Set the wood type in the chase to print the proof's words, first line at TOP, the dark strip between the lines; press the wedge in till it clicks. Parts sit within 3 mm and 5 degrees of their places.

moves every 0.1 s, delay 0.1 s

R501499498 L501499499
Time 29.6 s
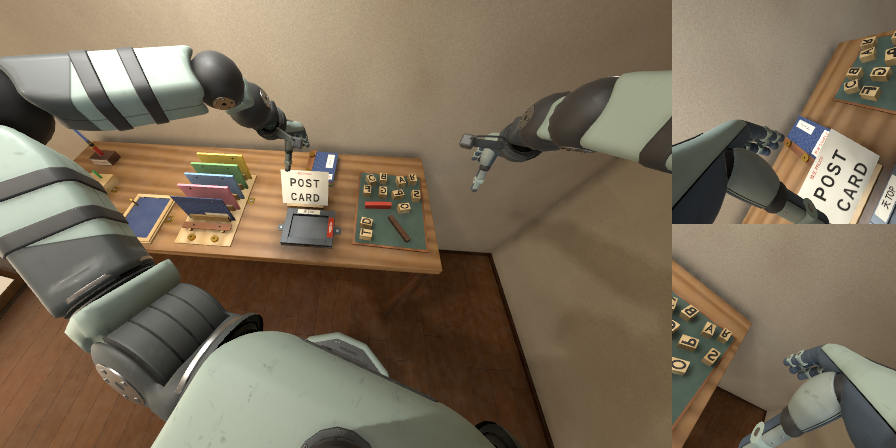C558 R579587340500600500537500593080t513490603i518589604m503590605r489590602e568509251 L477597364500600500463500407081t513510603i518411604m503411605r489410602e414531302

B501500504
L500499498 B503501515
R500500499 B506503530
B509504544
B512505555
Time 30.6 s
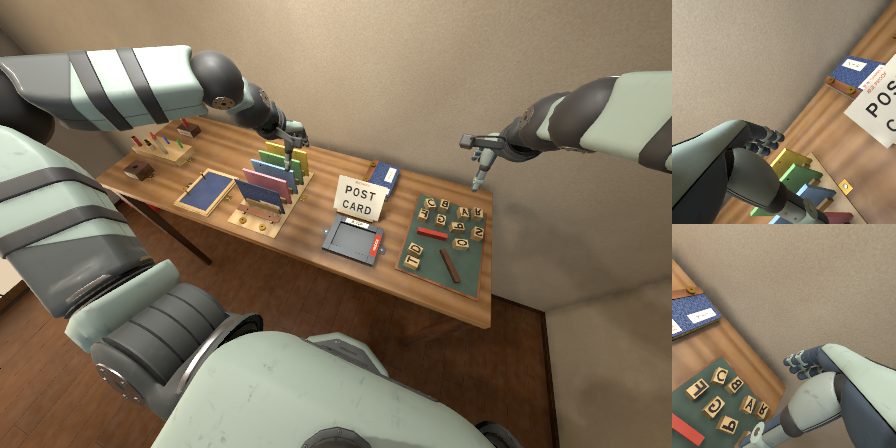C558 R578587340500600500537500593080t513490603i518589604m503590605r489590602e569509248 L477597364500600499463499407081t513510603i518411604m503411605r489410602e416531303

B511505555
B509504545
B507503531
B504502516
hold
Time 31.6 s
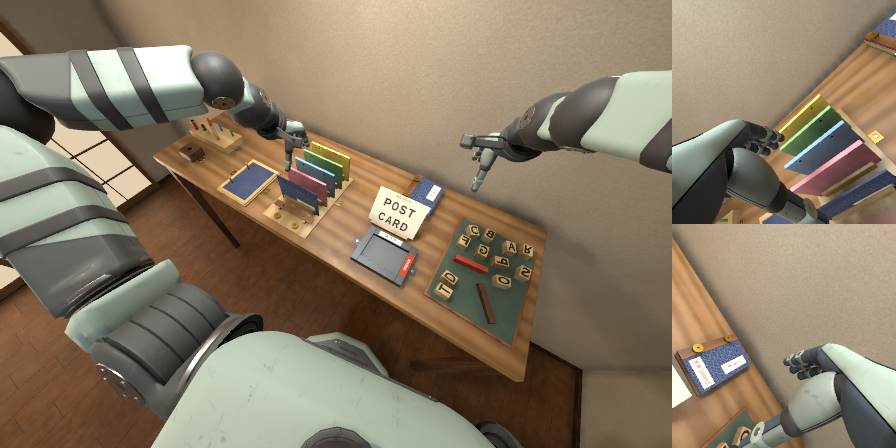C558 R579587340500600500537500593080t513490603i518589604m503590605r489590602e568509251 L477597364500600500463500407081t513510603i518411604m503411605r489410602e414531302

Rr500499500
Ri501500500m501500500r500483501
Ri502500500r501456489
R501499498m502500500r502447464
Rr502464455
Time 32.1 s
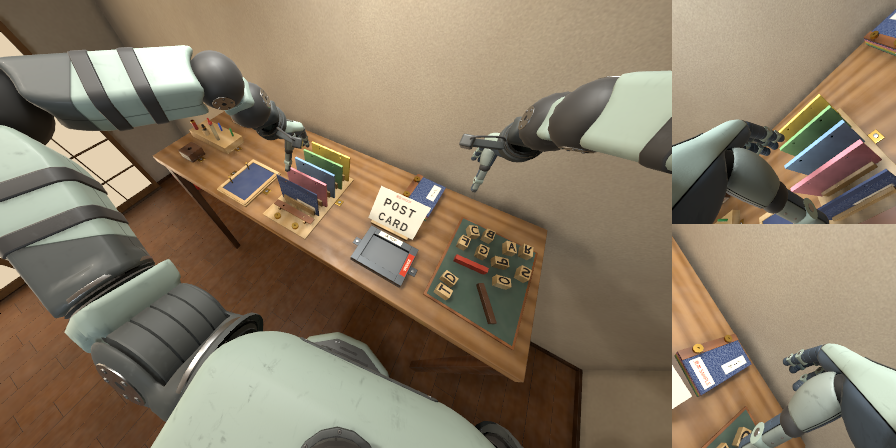C558 R579587340500600500537500593080t513490603i519589604m504590605r490558598e568509251 L477597364500600500463499407081t513510603i518411604m503411605r489410602e414531302

Rr501487466
hold
Rr500500495
R501500498t500502500i500496501m500498500
R502503494500503500500t500505501i500492501m500495500
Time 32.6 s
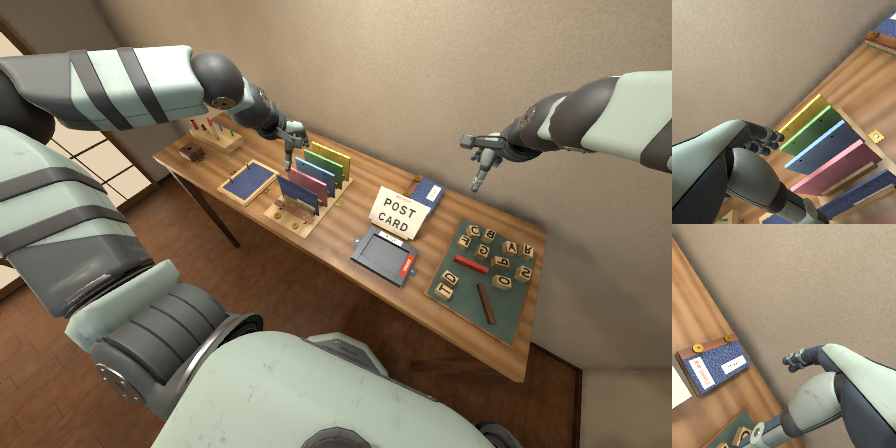C558 R579587340500600500537500593080t513489603i520589604m505590605r491534556e568508251 L477597364500600500463499407081t513510603i518411604m503411605r489410602e414531302

R504507489500506500500t500508501i500490501m500492500
R506514480500511500500t500509501i500489500m500490500
R509521472500517500500t500511500i500490500m500489500
R511525466500521500500t500511500i500489500m500489500
R512527463500522500500t500511500i500489500m500489500
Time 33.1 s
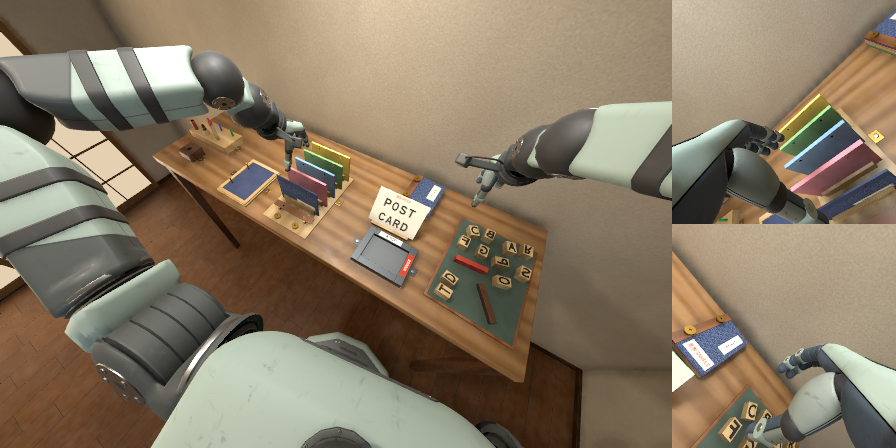C558 R582595330500600500556500583059t513502605i520573605m505576605r491534556e567507250 L477597364500600499463499407081t513510603i518411604m503411605r489410602e414531302

R512528463500522500500t500511500i500489500m500489500
R512529463500523500500t500512500i500495500m500489500
R512529463500523499500t500510500i500495500m500495500
R512528463500523499500t500503500i500497500m500495500
R512528463500523500500t500503500m500496500
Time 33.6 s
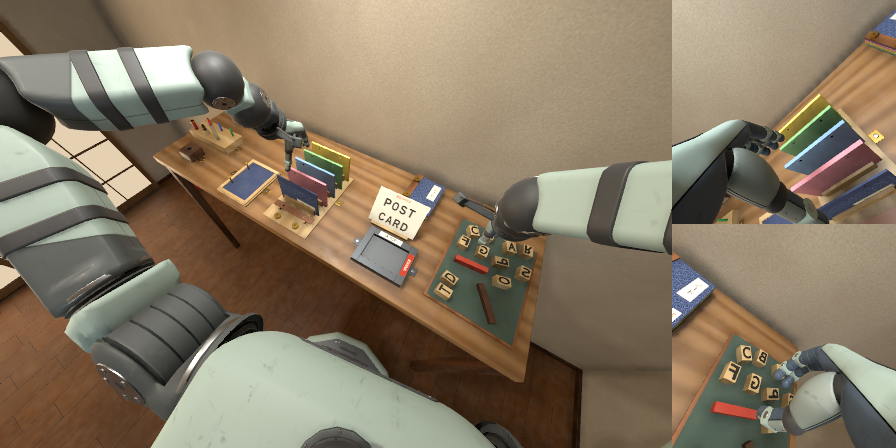C558 R588611310501600500586500552031t513518605i520561606m505562605r491534556e564509253 L477597364500600500463499407081t513510603i518411604m503411605r489410602e414531302

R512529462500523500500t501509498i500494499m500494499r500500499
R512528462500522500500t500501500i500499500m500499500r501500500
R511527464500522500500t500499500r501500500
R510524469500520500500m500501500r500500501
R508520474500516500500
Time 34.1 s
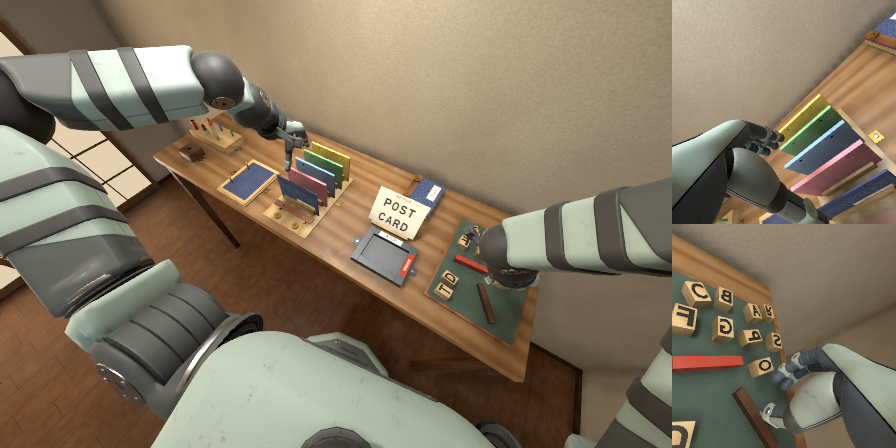C558 R594626290500600500599500511025t513521604i520558605m505559605r492534555e565515262 L477597364500600500463499407081t513510603i518411604m503411605r489410602e414531302

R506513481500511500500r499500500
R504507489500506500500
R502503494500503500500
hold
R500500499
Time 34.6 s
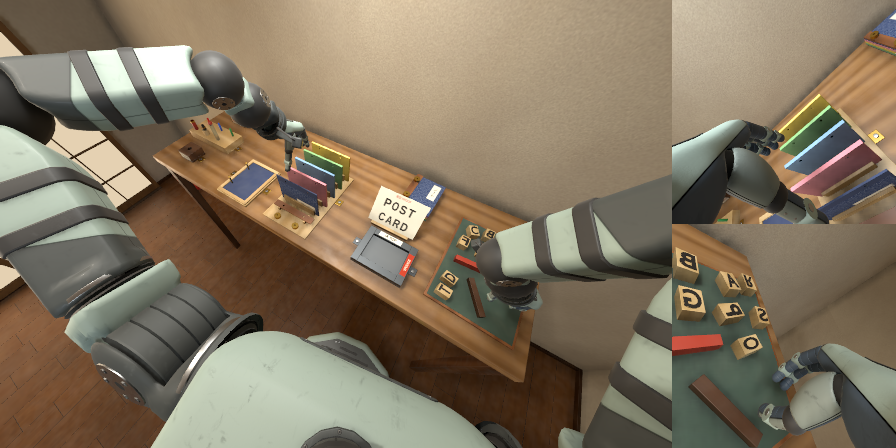C558 R597632283500600500600500496026t513520604i520558605m505558605r491534556e567520266 L477597364500600500463499407081t513510603i518411604m503411605r489410602e414531302

hold
R499500500
R493501503
R486502508
R481502511
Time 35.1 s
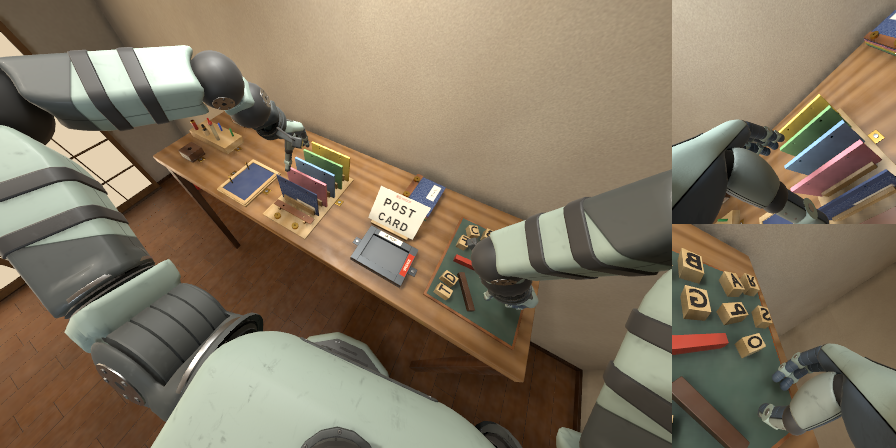C558 R594632285500600500600500496026t513520604i520558605m505558605r491534556e566520267 L477597364500600500463499407081t513510603i518411604m503411605r489410602e414531302

R479502512
R481502511
R486501509
R493501504
R498500500
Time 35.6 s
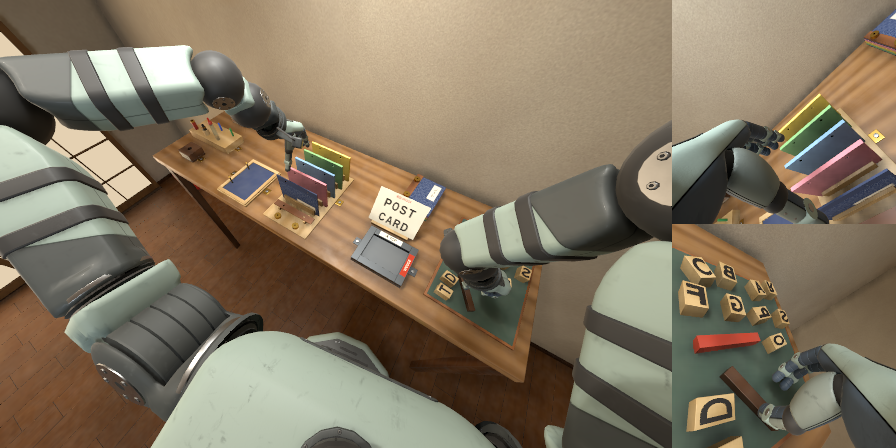C558 R585633291501600500600499496026t513520604i520558605m505558605r491534556e558522270 L477597364500600499463499407081t513510603i518411604m503411605r489410602e414531302

hold
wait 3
R501500498
hold
R501499498
R501499498
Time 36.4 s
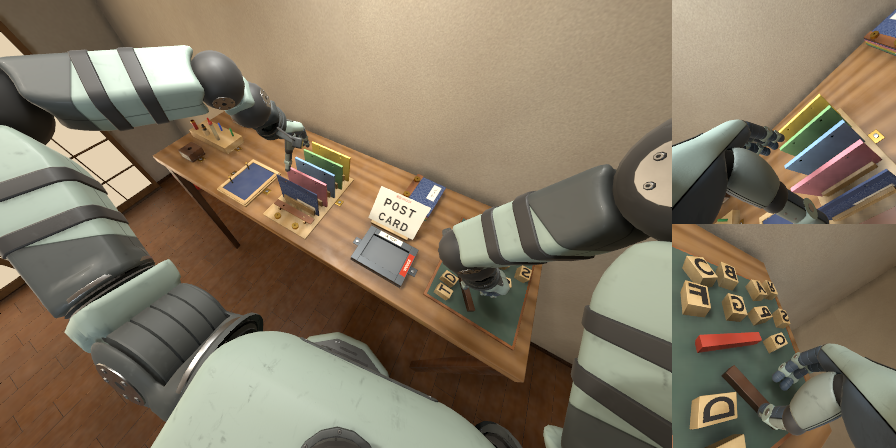C558 R585633291500600500600500496026t513520604i520558605m505558605r491534556e558522271 L477597364500600500463499407081t513510603i518411604m503411605r489410602e414531302

hold
hold
R501509499
R501517499500500501500
R501517499
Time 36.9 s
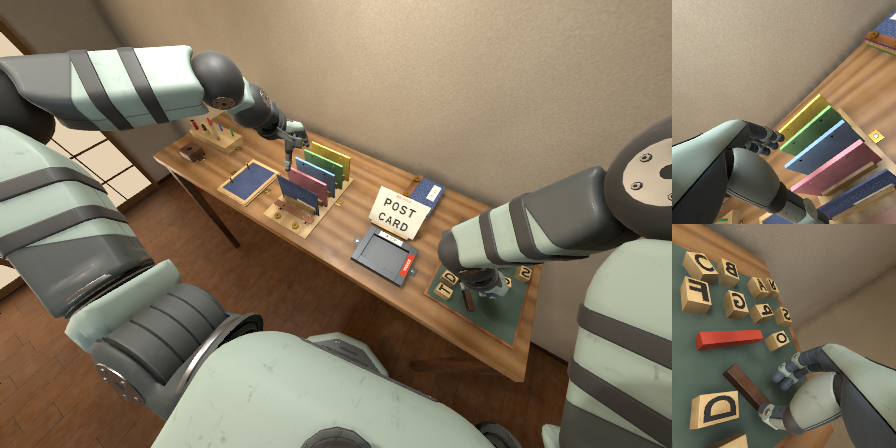C558 R585636291500600500600500496026t513520604i520558605m505558605r491534556e558523272 L477597364500600500463499407081t513510603i518411604m503411605r489410602e414531302

R501514499
R500510499
R500506499t500501500i500498500m500499500
R500504499t500505500i500494500m500496500
hold
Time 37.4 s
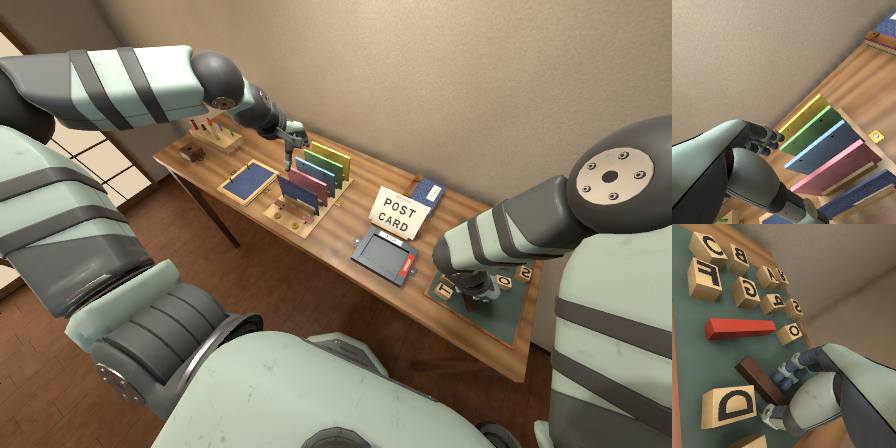C558 R585642291500600500600500496025t513520604i520557606m505558605r491534556e559529276 L477597364500600500463499407081t513510603i518411604m503411605r489410602e414531302

Rt500504500i500494500m500496500
Rt500504500i500494500m500496500
Rm500496500
Rt500504500m500496500
Rt500499500i500499499m500496500
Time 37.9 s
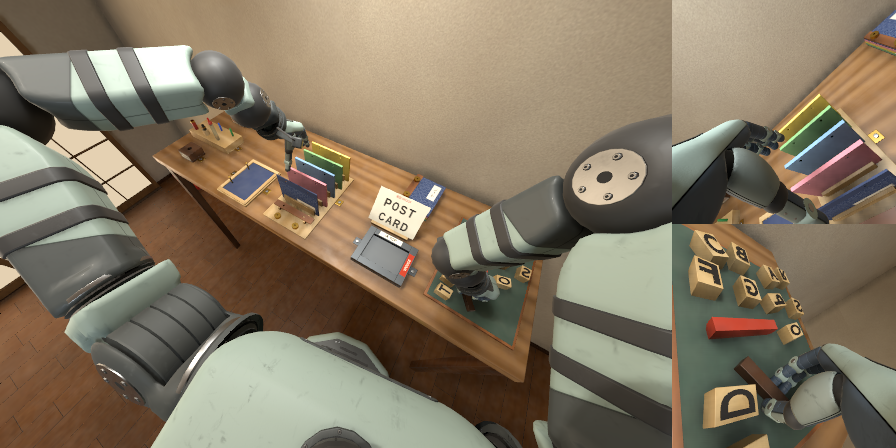C558 R585642291500600500600500496012t513525605i520550606m505552605r491534556e559530276 L477597364500600500463499407081t513510603i518411604m503411605r489410602e414531302

Rt500504499i500496499m500499500
R501499498t501509497i499494498m500498498r500500498
R501492498t501511497i499494498
R499485499t501511497i499494498m500497498r500500497
R494481502500496500500
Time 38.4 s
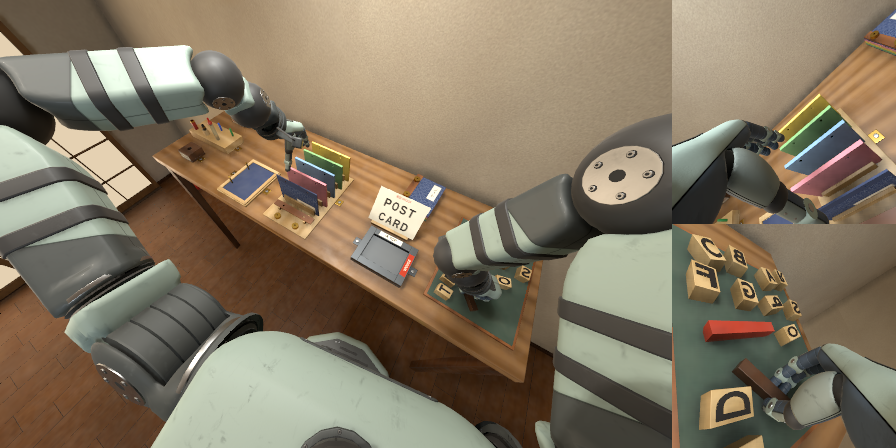C558 R585640291500600500600500496010t512527604i520548606m505550604r491534554e559528275 L477597364500600499463499407081t513510603i518411604m503411605r489410602e414531302

R487480506500492500500r500500498
R475483512500486500500r500500498e492489491
R465488517500480500500e493495496
R460494519500477500500r500500498e493501501
R459498520500476500500e493505505
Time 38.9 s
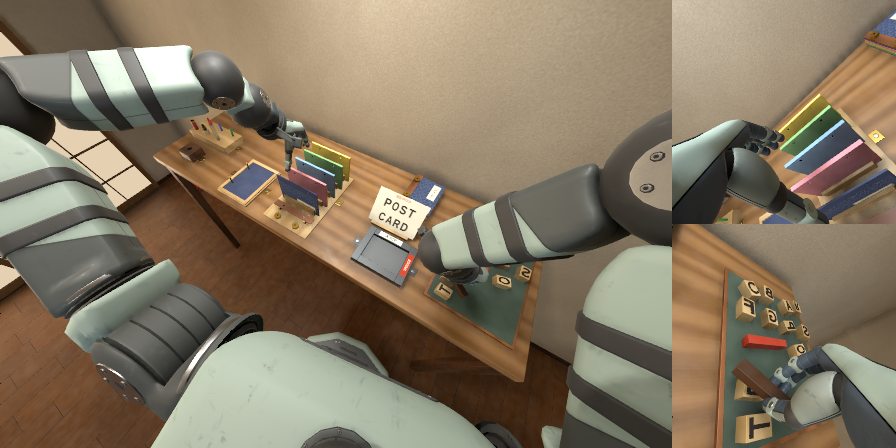C558 R572631297500600500598500522010t512527604i520548606m506550604r491534551e555522270 L477597364500600500463499407081t513510603i518411604m503411605r489410602e414531302

R459500521500476500500t502510497i498493498r500501498e497508507
R459500520500476500500e495509507
R459500519500476501500e497509508
R459500520500476501500r500501498e500511510
R462502519500478500500e501514511
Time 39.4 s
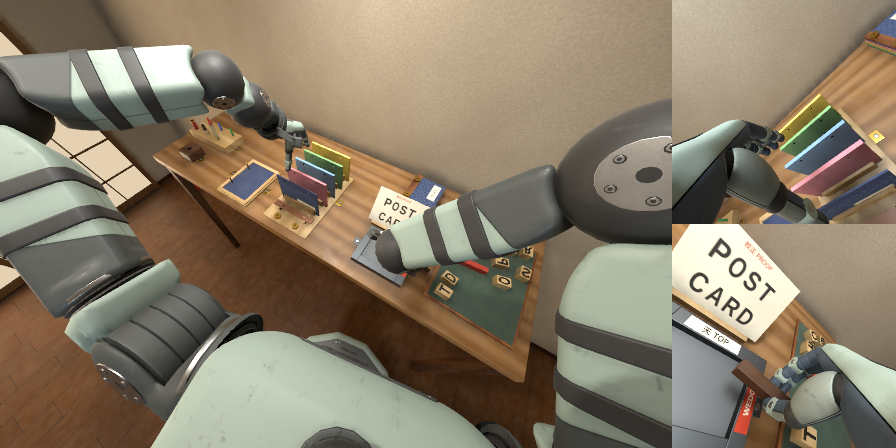C558 R549631309500600499577501563010t512527604i520548606m506550604r491535549e552525273 L477597364500600500463500407081t513510603i518411604m503411605r489410602e414531302

R466504516500481500500e501516511
R475508511500486501500e503518512
R485511506500491501500e505517511
R494508503e503513507
R499502500e502505503
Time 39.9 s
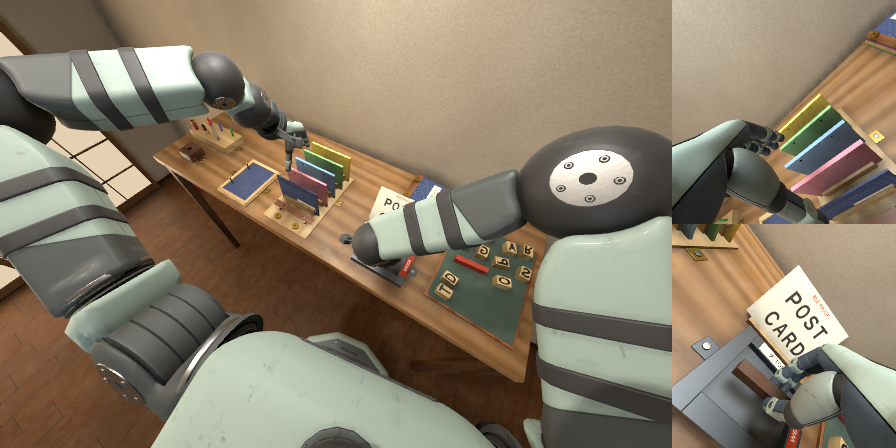C558 R535635316501600498557501582010t512527604i520548606m506550604r491535547e553534279 L477597364500600499463499407081t513510603i518411604m503411605r489410602e414531302

hold
hold
R504501498504504500500
R506502498506507501500
R504505498504505501500
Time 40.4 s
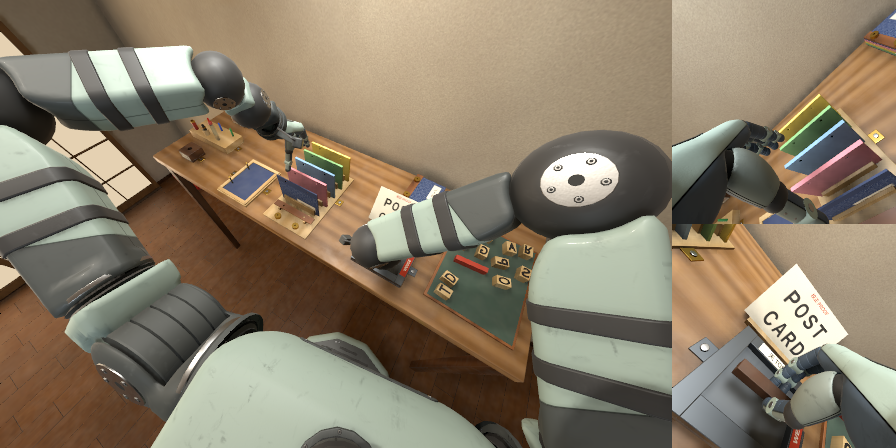C558 R536636317500600502560498580010t512527604i520548606m506550604r491535547e552535280 L477598364500600500463499407081t513510603i518411604m503411605r489410602e414531302

R502509498
R501510499501500500500
R500509499
R499507499
R498504500
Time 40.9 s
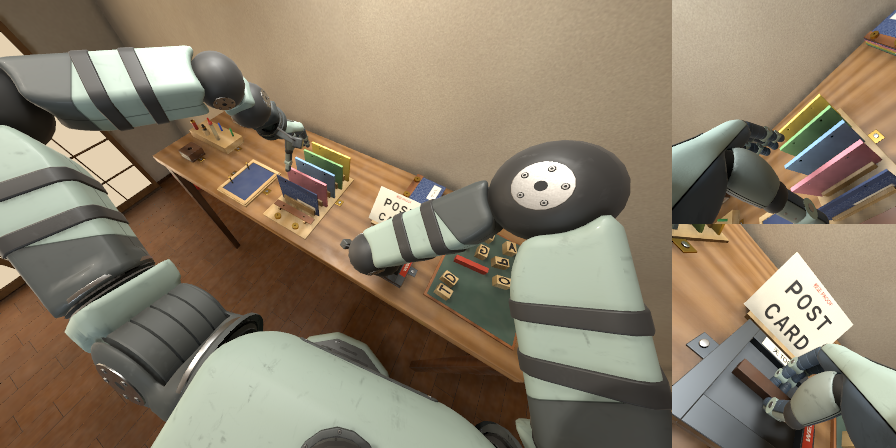C558 R536641316500600505562497578010t512527604i520548606m506550604r491535547e550539282 L477598364500600499463499407081t513510603i518411604m503411605r489410602e414531302

R498502501
R498500501t502507498i499495498m499498499r500501500
R498499499t501503500i500498500m500499500r500501500
Rt500499500i500501500m500501500r500499500
R500499498r500499500
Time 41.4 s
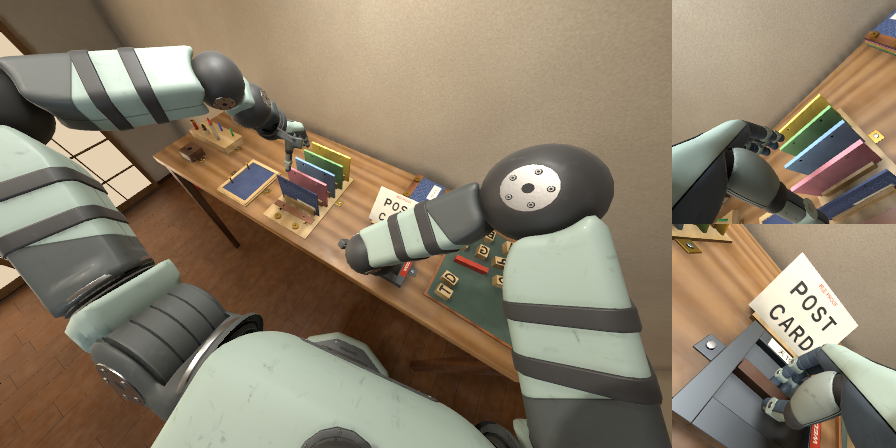C558 R535642317500600505562497578011t513526605i520549606m505551605r491536547e549540283 L477598364500600500463499407081t513510603i518411604m503411605r489410602e414531302

Rt500499500i500501500m500501500
Ri500501500m500501500
Rt500497500i500503500m500503500
Rt500496500i500504500m500504500
R500496499i500505499m500503500r500500502
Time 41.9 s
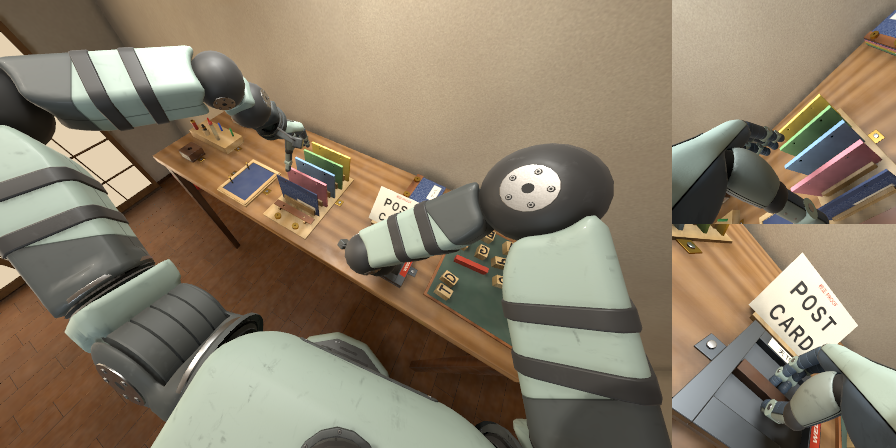C558 R535642317500600505562497578016t512524605i520552606m505553604r491535547e549540283 L477597364500600500463499407081t513510603i518411604m503411605r489410602e414531302

R500489499t500499500i500505500r500499504
R504484497500497500500i500503500m500501501r501498505
R510481492500489500500r500499505
R518479487500479500500t500498500i500502500m500503501r500500504
R526478480499469499500t500495500i500506499m500506500r500500503
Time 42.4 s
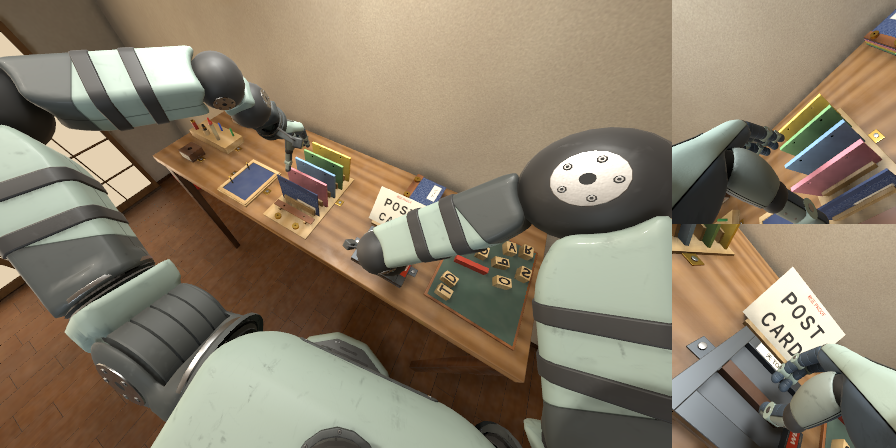C558 R538634315499600505552496585022t512522605i520557606m506556605r492533553e554534279 L477598364500600499463499407081t513510603i518411604m503411605r489410602e414531302

R530481476499464499500t500491500i500509500m500509500r500500502e575479465
R527490478500466500500t500491500i500509500m500509500e579494461
R524497481500469500500i500505500e580512458
R523499482499470499500e578524451
R523499481499470499500e569530445
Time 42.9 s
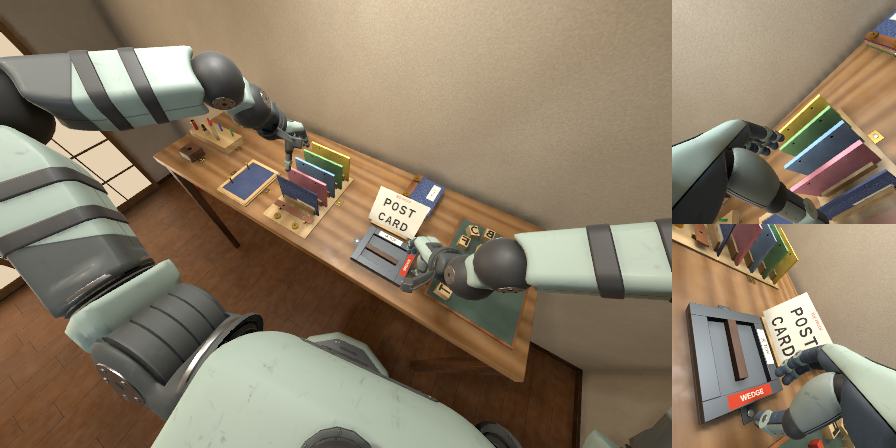C558 R552628304499600503494497600042t512512605i520567606m506567606r491534555e592528261 L477597364500600500463499407081t513510603i518411604m503411605r489410602e414531302

R523499481500470499500e555531443
R525500480500468499500
R529501478499463499500
R527502480499465499500
R519505485500475499500
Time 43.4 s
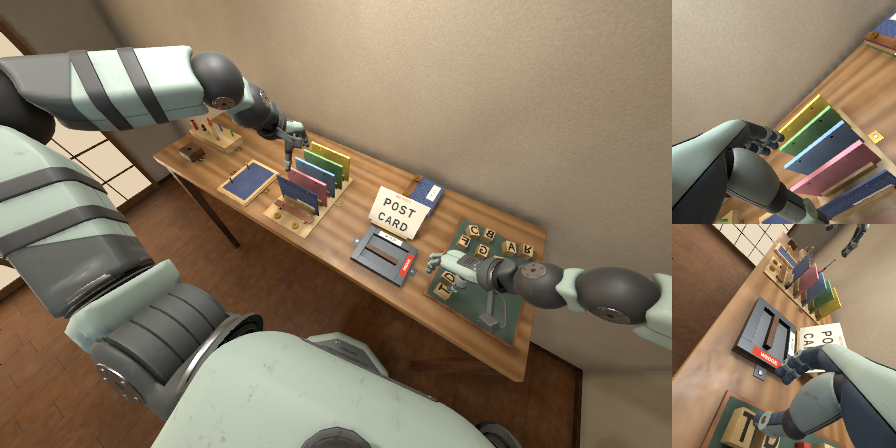C558 R565629294499600501436499577043t512511605i520567605m506567606r491534555e619543230 L477597364500600500463499407081t513510603i518411604m503411605r489410602e413531303

R511506491499485499500
R504504496
hold
hold
hold
hold
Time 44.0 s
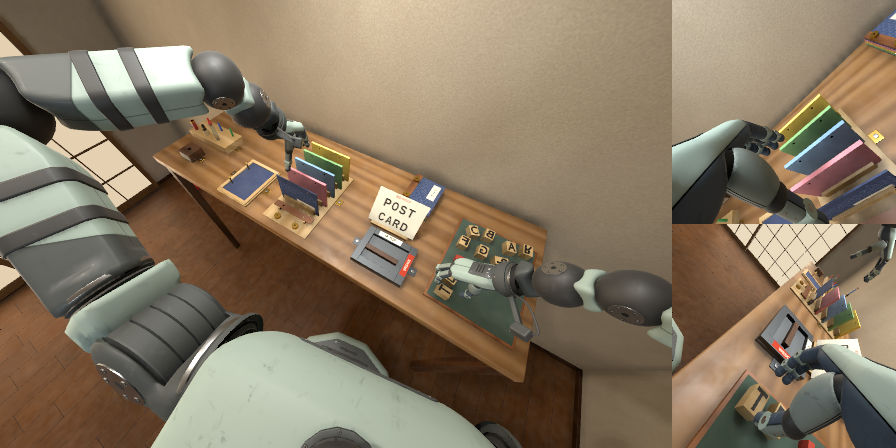C558 R570631290500600500423500564043t512511605i520567605m506567606r491534555e621546225 L477597364500600500463499407081t513510603i518411604m503411605r489410602e414531303

hold
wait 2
R500507501
R501515502
R501516501
R500513500501500500500
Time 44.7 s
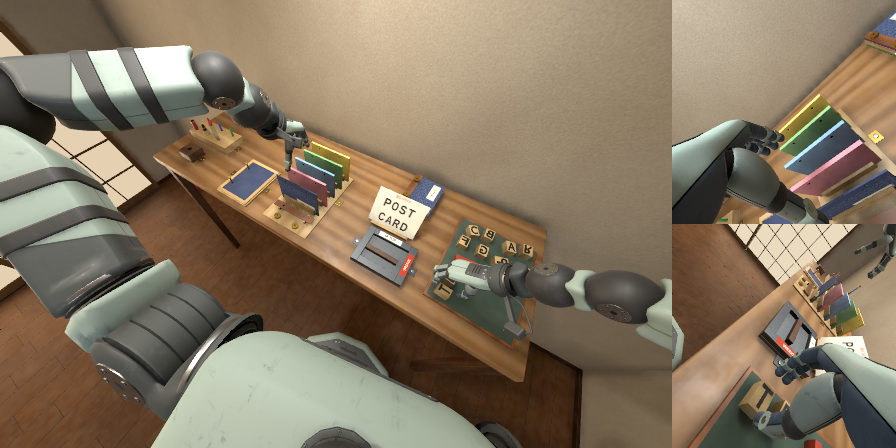C558 R570635291500600500423500564043t512511605i520567605m506567606r491534555e621547228 L477597364500600500463499407081t513510603i518411604m503411605r489410602e414531303

R500510499
R500506499t500503500i500498500m500498500
R500503499t500506500i500495500m500494500
R500502499t500509500i500491500m500491500
Rt500505500i500495500m500494500
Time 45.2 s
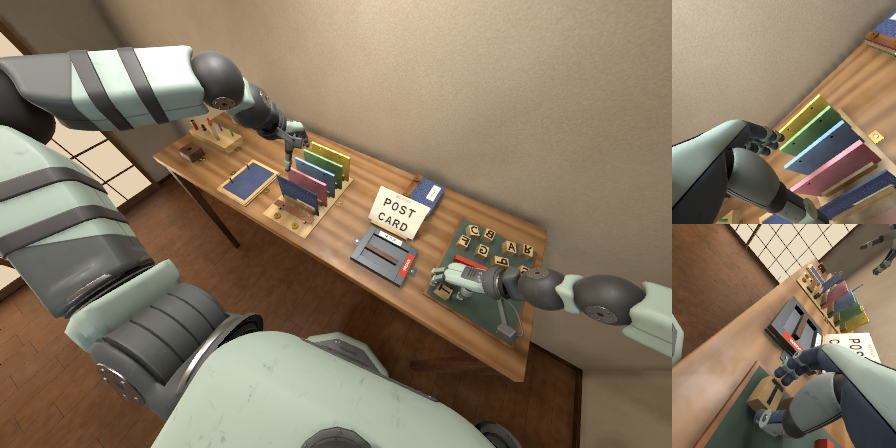C558 R570639291500600500423500564036t512515605i520564606m506564606r491534555e622550230 L477597364500600500463499407081t513510603i518411604m503411605r489410602e414531303

Rt500504500i500494500m500494500
Ri500498499m500498499
Rt501508498i500496499m500497498r500500498
R500499499t501513497i499495499m499495498
R499493499r500500497
R498485500500501500500i499494499m500494499
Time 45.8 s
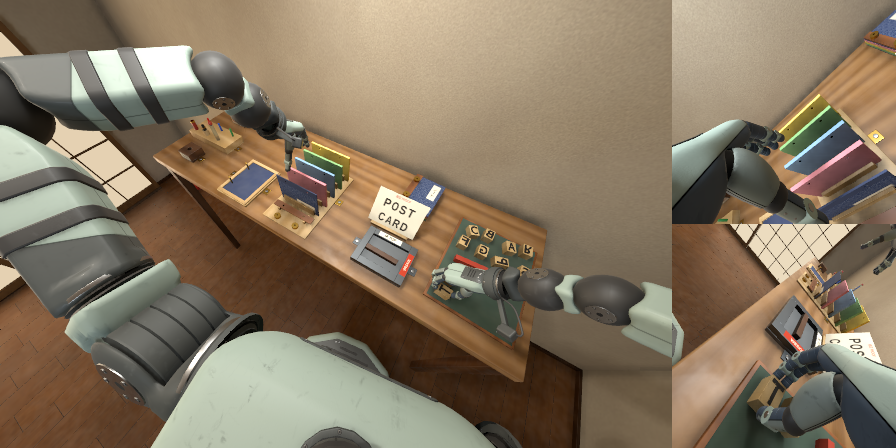C558 R570639291500600500423500564030t512518604i520560605m506560605r491534554e622550230 L477597364500600500463499407081t513510603i518411604m503411605r489410602e413531303

R493480505500507500500r500500498
R485480512500515500500r500500498
R475483522500526499500e486484529
R467487530500535499500m499494498r500500498
R465493531500536500500
